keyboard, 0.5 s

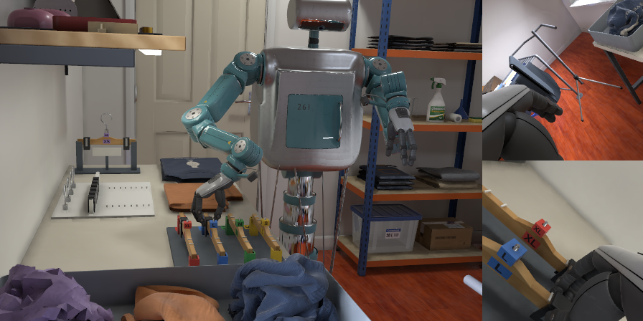R -72 480 1412, 0 100 -1, -98 0 -18, 14, tips 14 32 124, 23 60 125, 6 61 125. L 449 282 1446, 0 100 0, -15 0 99, 96, tips 15 12 123, 21 -106 124, 4 -106 125. Base. Camera 548, 1 21 98, 100 -4 0

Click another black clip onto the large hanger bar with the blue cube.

R> r15 x14 thumb -2 -8 6 index 1 5 3 middle 0 3 1
